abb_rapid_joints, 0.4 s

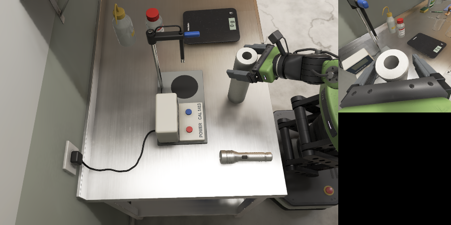R joints -56 23 -46 139 29 -14 -129, 432 -61 209, 70 -50 -51, -58 -82 0, 94. Torso joints 195. Camera 591 451 971, 7 -42 -90, -100 1 -8
MoveAbsJ [-56.2,23.2,-45.9,139.0,28.9,-14.1,-128.8], vmax, fine, tool0;
g_MoveTo 94.0;
Set_torso [195.2];

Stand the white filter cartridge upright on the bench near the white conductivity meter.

MoveAbsJ [-69.5,11.3,-43.7,141.4,42.9,-2.4,-127.6], vmax, fine, tool0;
